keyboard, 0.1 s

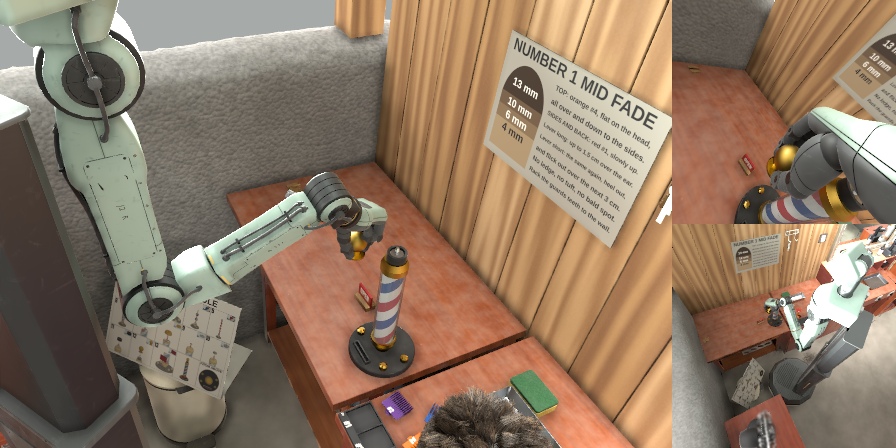R 82 805 892, 3 100 5, 62 -6 78, 20, tips 19 34 149, 31 73 151, 8 73 149, -13 52 68. Base. Camera 1836, 3 64 77, 100 -5 0

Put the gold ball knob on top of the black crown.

> d9 r26 s8 x15
